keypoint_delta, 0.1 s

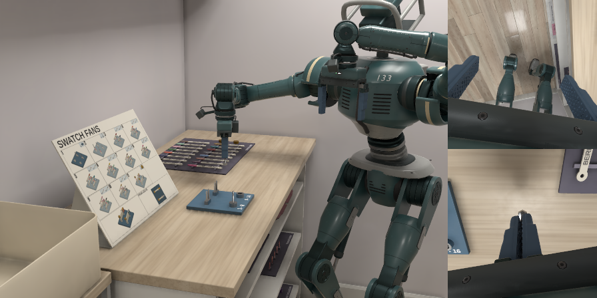R 4 502 1763, 0 100 0, 5 0 100, 3. L 312 292 1433, 0 100 0, -72 0 70, 110. Base. Camera 1399, 0 26 96, 100 0 0

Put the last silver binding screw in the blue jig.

R515500446500500503500500494 L500501500 B500500500
